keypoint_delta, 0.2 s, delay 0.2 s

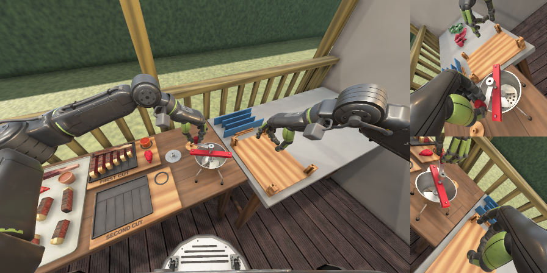R 218 345 301, 0 100 0, -58 0 81, 27, tips 15 22 124, 21 94 126, 6 33 110, -12 70 122, -28 72 109. L -35 360 333, 3 100 -3, -93 2 -36, 10, tips 14 -36 125, 22 -59 126, 4 -63 127, -12 -73 122, -28 -76 109. Base. Camera 560, 0 72 69, 100 0 0

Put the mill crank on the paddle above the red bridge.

R500500500497500503503500496t500500500i500500500m500500500r500500500l500501500 L499513501511500504491500497t500491497i499506498m500504499r500500500l500500500 B500500500
